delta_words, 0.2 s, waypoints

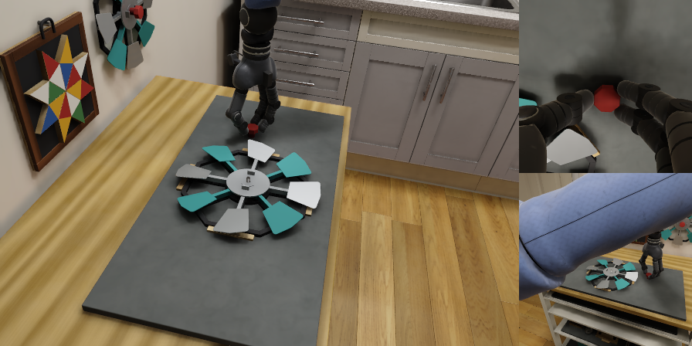R 20 559 915, 0 100 1, 74 -1 67, 24, tips 0 -25 177, 15 23 178, -15 22 178. Base. Camera 609, 4 61 79, 100 -7 0

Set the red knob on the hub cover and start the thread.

R right 0 close 17t500511496i500492497m500493497 B500500500
